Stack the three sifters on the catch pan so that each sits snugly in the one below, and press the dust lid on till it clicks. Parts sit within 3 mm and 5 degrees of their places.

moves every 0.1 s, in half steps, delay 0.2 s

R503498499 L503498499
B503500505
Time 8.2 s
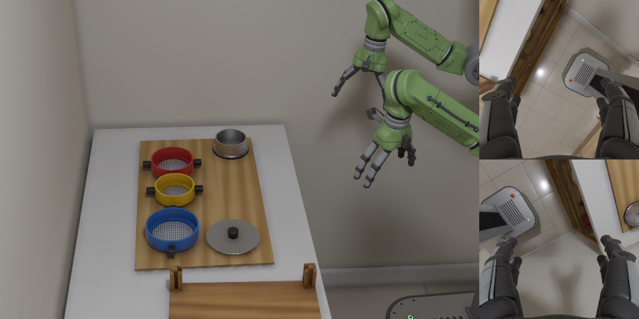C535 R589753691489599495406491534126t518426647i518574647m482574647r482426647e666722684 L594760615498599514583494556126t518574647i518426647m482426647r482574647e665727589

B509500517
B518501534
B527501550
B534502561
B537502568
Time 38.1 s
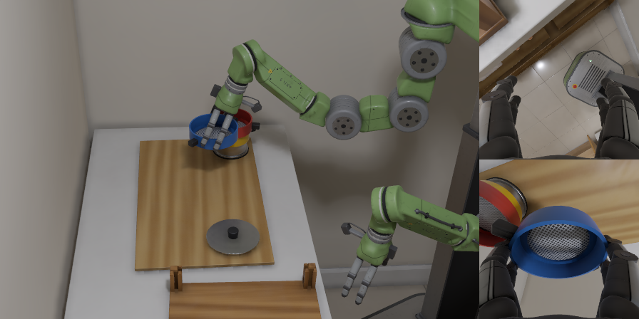C535 R488772682465593507480499402126t519426646i518572646m482573646r482425645e575754668 L581810571493599512554494584126t518574647i518426647m482426647r482574647e657777574

R541466602502524501500
R540476599500518500500
R534504582
R526532559
R514546531
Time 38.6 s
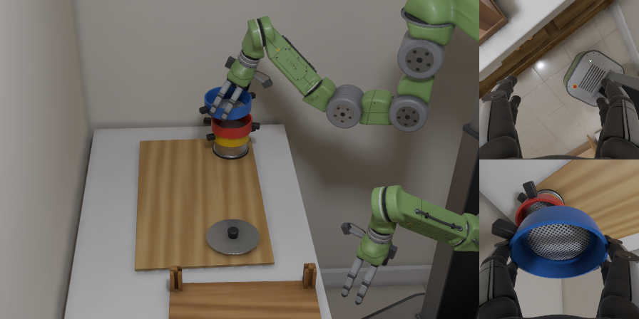C535 R497766707466593513462499408126t519426646i518572646m482573646r482425645e577751677 L582810571493599512554494584126t518574647i518426647m482426647r482574647e657777574

R506542510
R503526499
hold
R503498499t499512503i500484505m500480505
hold
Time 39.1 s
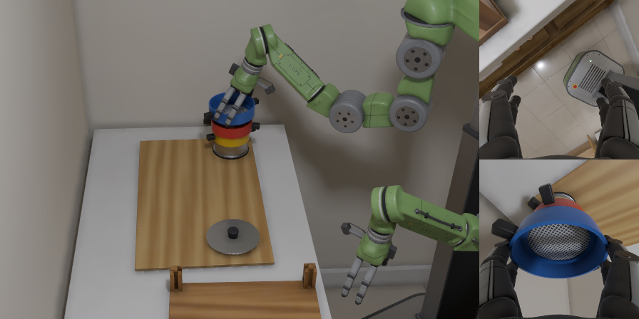C535 R499775711467593513462500408126t519426646i518572646m482573646r482425645e580757677 L581810571493599512554494584126t518574647i518426647m482426647r482574647e657777574

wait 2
R503498499
R504502498
R504506498
R504508498
R503510499
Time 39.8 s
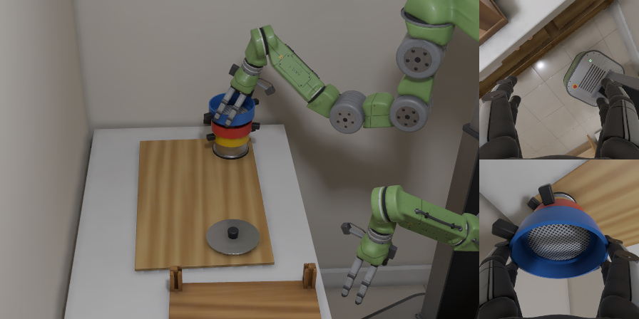C535 R499776711467593513462500408126t518427646i518573646m482574646r482426645e580757677 L581810571493599512554494584126t518574647i518426647m482426647r482574647e657777574

R503510499
R503508499
R503508499
R503508499
R503504499
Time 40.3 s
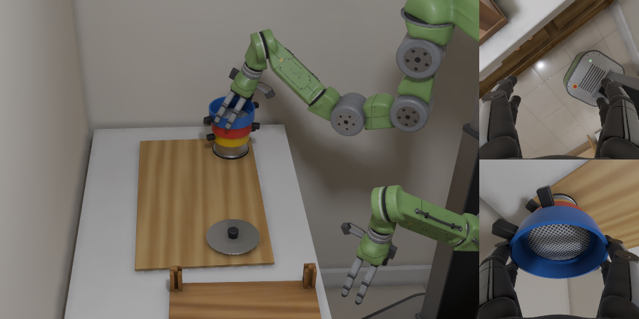C535 R499779711467593513462500408126t518427646i518573646m482574646r482426645e581759677 L581810571493599512554494584126t518574647i518426647m482426647r482574647e657777574

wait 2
Rt500508503i500487504m500485505r500517505
R503500499t500503501i500496502m500495502r500505502
Rt500499500i500501500m500501500r500499500
Rt500499500i500501500m500501500r500499500
R503498499t500499500i500501500m500501500r500499500
R503496499t500498500i500501500m500501500r500499500
R503486499t500495498i500504498m500504498r500496498
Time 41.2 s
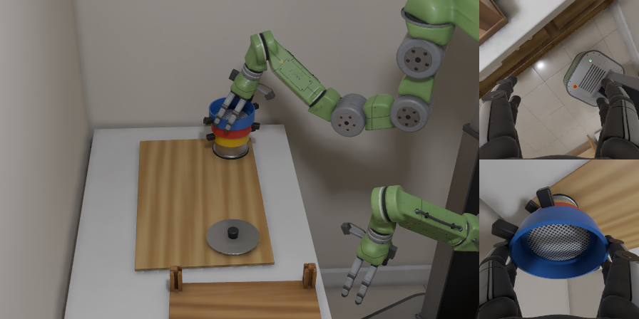C535 R499779711467593513462500408126t518424645i518576645m482577645r482422644e581759677 L582810571493599512554494584126t518574647i518426647m482426647r482574647e657777574

R503474499t500493497i500506497m500506496r500495497
R501460498t500495497i500505497m500504497r500496498
R501454498t500499499i500502499m500502499r500499499
R503452499
R502456501t500501501m500499501
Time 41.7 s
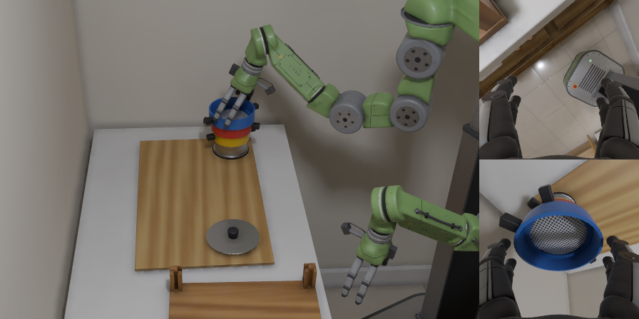C535 R499773711467593513462500408126t518418642i518582642m482582642r482418642e579755677 L582810571493599512554494584126t518574647i518426647m482426647r482574647e657777574

R502472501
Rm500499500
hold
hold
R503480490t500506503i500494503m500494503r500504502
R503464479t500511504i500488504m500489504r500510504
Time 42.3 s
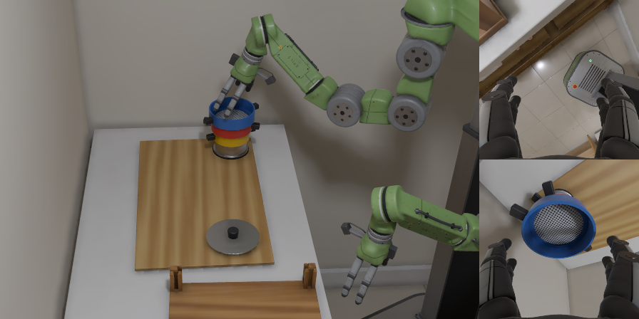C535 R499767711467593513462500408126t518419643i518581643m482581643r482419642e578752678 L581810571493599512554494584126t518574647i518426647m482426647r482574647e657777574

R502470453t500512503i500488503r500510504
R501490425500498500500i500491502m500491502r500508503e510494466 Le500502500
R499506405500492500500i500490500m500490500r500509501
R498514398500484500500i500487500m500488500r500512500
R499520396499476502500t500502500i500488500m500488500r500512500
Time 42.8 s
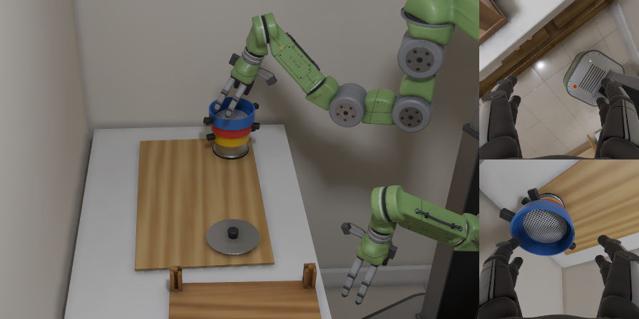C535 R498763697466593513464500407119t518432646i518567647m482567647r482430646e579750672 L582810571493599512554494584126t518574647i518426647m482426647r482574647e657777574

R501522397499472502500t500507500i500488500m500488500r500512500
R501524397499468502500t500510500i500487500m500488500r500513500
R499524396499466502500t500510500i500488500m500488500r500513500
R499522396499464502500t500509500i500488500m500488500r500512500
R499522396499464502500t500509500i500488500m500488500r500512500
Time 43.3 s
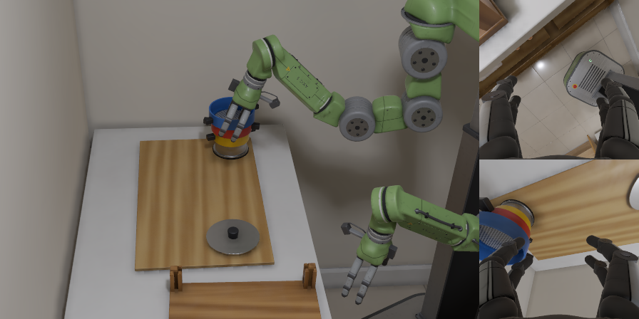C535 R498769670463593504488500401089t518442647i518547646m482548646r482450646e584756663 L582810571493599512554494584126t518574647i518426647m482426647r482574647e657777574

R498522398499464502500t500510500i500488500m500488500r500512500
R498522398498464503500t500510500i500488500m500488500r500512500
R500522399498464503500t500510500i500495500m500489500r500512500
R499522396499466502500t500510500i500495500m500495500r500505500
R498520398499470502500t500512500i500496500m500496500r500505500
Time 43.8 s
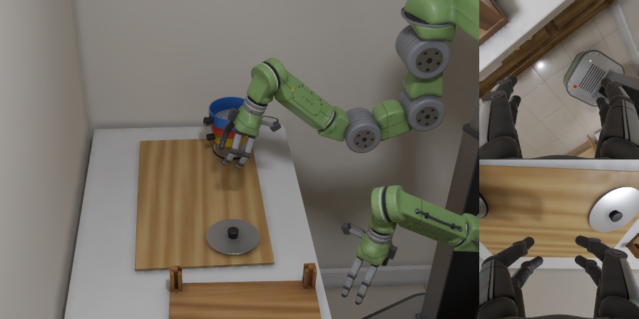C535 R498775642462592492521500402059t518457647i518531647m482531647r482467646e585760656 L582810571493599512554494584126t518574647i518426647m482426647r482574647e657777574

R498522398499474502500t500512500r500503500
R498524398499480502500t500501500i500496500m500496500r500504500
R499528401499486502500t500505499i500489498m500489498r500511498
R501534413499492502500t500504500i500499500m500499500r500501500
R502538432t500507499i500495499m500495499r500505499
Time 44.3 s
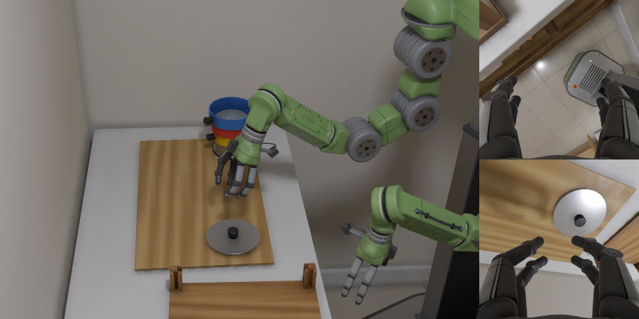C535 R497782615464592484541500409042t518468647i518525646m482525646r482474646e583762648 L582810571493599512554494584126t518574647i518426647m482426647r482574647e657777574

R501542462t500502500i500505501m500505501r500495501
R502540485
R501526498
R502510501
hold
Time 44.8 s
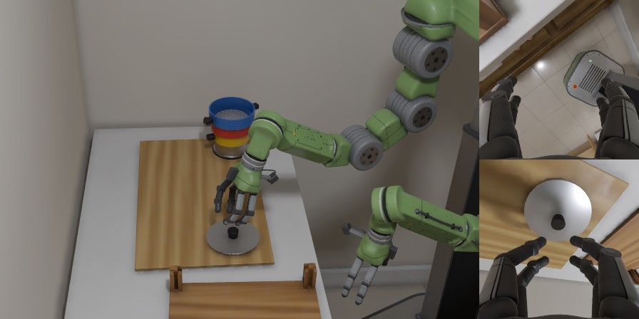C535 R497792605464592484542500409037t518473646i518526647m482526647r482473646e584765645 L582810571493599512554494584126t518574647i518426647m482426647r482574647e657777574

Rm500501500
R502498501
hold
hold
hold
R501498503
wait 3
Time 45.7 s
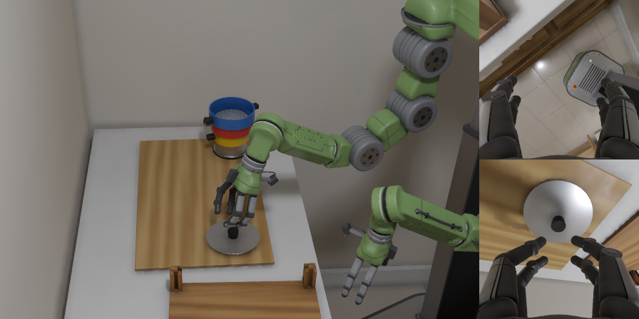C535 R497793605464592484542500409038t518473646i518527647m482527647r482473647e584765645 L582810571493599512554494584126t518574647i518426647m482426647r482574647e657777574

R501514498e498516499
R503530499499500502500e503524502
R503540499e510522503
R502540501e513512505
R503538502
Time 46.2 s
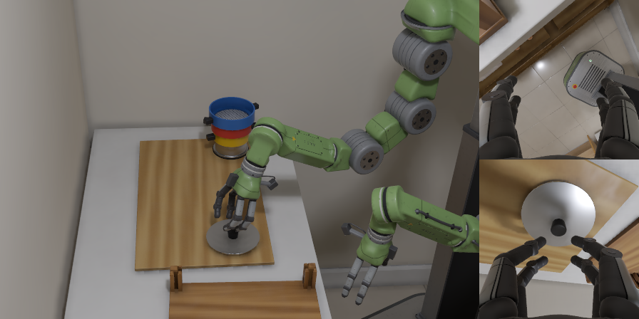C535 R497798605463591483542500409038t518473646i518527647m482527647r482473647e585769646 L582810571493599512554494584126t518574647i518426647m482426647r482574647e656778574

R502530501
R503518499
hold
hold
Ri500501500
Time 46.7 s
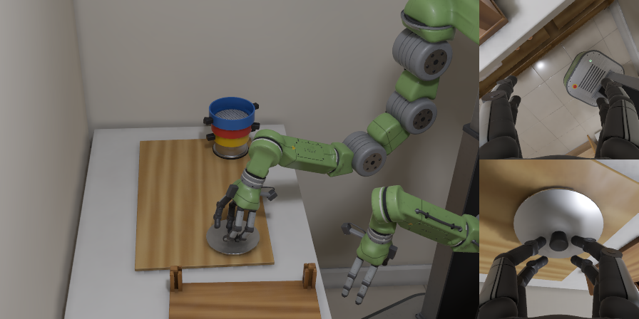C535 R497805605463591483542500409038t518473646i518527647m482527647r482473647e587771647 L582810571493599512554494584126t518574647i518426647m482426647r482574647e657778574

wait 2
Rt500505500i500495500m500494500r500506500
Rt500510500i500489500m500489500r500511500
Rt500511500i500488500m500488500r500512500
Rt500505501i500495500m500495500r500504500
R502500501t500505497i500490496m500491496r500508496
Rt500513494i500480491m500483492r500517492
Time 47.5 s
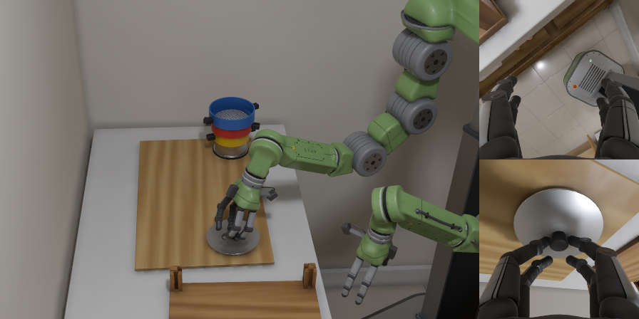C535 R497804605463591483542500409025t518480647i518521647m482517647r482483647e587771647 L582810571493599512554494584126t518574647i518426647m482426647r482574647e657778574

Rt500518491i500472486m500476487r500524487
Rt500512495i500483493m500491496r500510496
R502488501t500508497i500488496m500501501r500499501
R502468501
R502444505
